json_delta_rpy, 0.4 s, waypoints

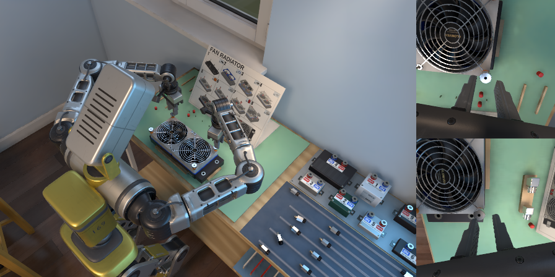R 484 -85 902, 0 0 -100, 98 19 0, 24. L 489 187 900, 0 0 -100, 17 99 0, 31. Base. Camera -138 -571 1938, 46 41 -79, 66 -75 0

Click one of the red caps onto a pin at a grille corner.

{"right": {"position": {"x": 61.9, "y": -33.7, "z": -14.0}, "rotation": {"roll": 0.0, "pitch": 0.0, "yaw": 39.7}}, "left": {"position": {"x": 14.7, "y": -1.2, "z": 3.9}, "rotation": {"roll": 0.0, "pitch": 0.0, "yaw": 45.9}, "grip": 0.22}}
